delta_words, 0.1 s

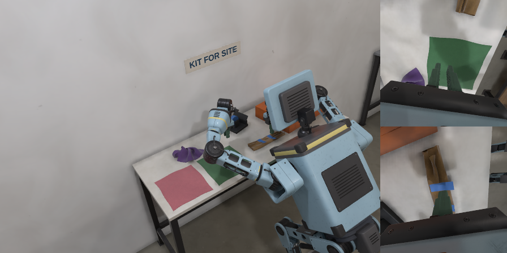R 367 1142 1509, 1 100 -1, 51 -1 -86, 0. L 79 1067 1425, -1 100 -1, 41 -1 -91, 16. Base. Camera 1213, -7 56 82, 99 13 0

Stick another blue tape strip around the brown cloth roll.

R down 5 tipaway 0 L right 0
